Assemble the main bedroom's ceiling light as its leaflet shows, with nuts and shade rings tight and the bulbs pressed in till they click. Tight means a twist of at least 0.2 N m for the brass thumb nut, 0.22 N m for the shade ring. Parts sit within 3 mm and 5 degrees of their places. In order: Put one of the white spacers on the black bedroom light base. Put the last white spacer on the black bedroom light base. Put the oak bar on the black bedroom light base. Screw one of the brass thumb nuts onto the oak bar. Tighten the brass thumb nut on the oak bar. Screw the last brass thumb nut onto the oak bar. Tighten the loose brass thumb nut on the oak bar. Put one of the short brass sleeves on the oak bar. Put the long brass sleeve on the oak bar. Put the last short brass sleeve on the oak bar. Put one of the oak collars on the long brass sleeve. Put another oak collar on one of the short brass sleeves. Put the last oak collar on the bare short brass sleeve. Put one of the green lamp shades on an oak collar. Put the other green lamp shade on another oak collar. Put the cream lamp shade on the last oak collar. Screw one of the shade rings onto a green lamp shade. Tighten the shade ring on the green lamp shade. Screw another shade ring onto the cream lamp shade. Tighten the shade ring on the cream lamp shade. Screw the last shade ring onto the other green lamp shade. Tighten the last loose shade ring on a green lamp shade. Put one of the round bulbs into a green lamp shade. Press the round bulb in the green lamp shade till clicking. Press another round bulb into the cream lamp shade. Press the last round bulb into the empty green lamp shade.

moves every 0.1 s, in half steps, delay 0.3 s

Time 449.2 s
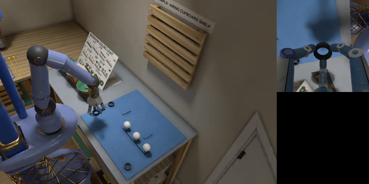C544 R458769480501600498400501508037t500473646i523513646m478513646e404651458

R430470611502448502500
R430470613503448504500
R432470613501450504500
R430472613500450502500
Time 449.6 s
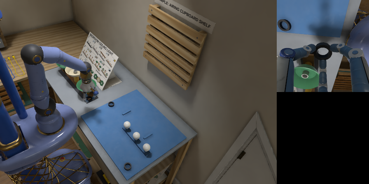C544 R444762503501600499404501472037t500473646i523513646m478513646e397651458

R430474613502450502500
R430474613503450504500
R430474615503448504500
R428476615502448502500
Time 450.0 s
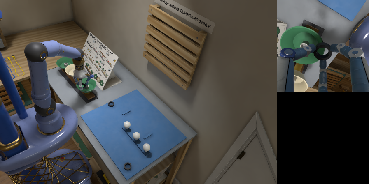C544 R430756526502600498420500440037t500473646i523513646m478513646e399651463

R428478613502450502500
R430478613500450502500
R430480613500450502500
R430482613502450502500
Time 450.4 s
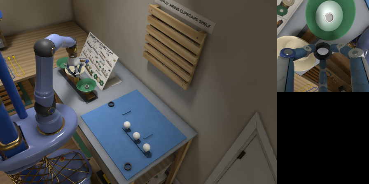C544 R416751550502600499448500415037t500473646i523513646m478513646e405654475

R430484613502454502500
R428488615502460502500
R430494613502466502500
R437500599502474502500
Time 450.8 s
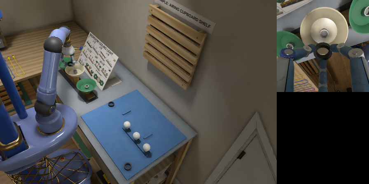C544 R403747570501600498476499403037t500473646i523513646m478513646e409662493

R449508583502480502500
R466526557502488500500
R480544534
R491566516
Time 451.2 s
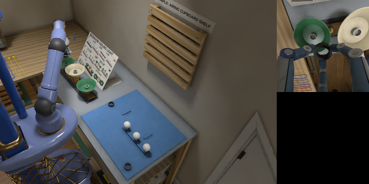C544 R389745593501600498501498400037t500473646i523513646m478513646e405677514

R499580506502500502500
R502576502
R502558500
R500532498
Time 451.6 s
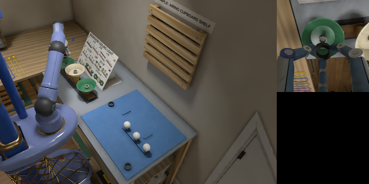C544 R384756602502600499507499400037t500473646i523513646m478513646e401687523

hold
hold
hold
R502512500e494500501
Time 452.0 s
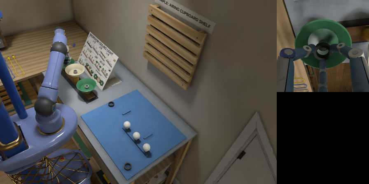C544 R384767602501600499507499400037t500473646i523513646m478513646e403689524

R502522500
R500524500
R500520500
R500518500
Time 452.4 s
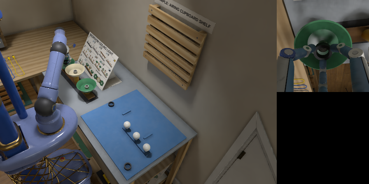C544 R384768602501600499507499400037t500473646i523513646m478513646e403689524

R500518500
hold
R500504500
hold
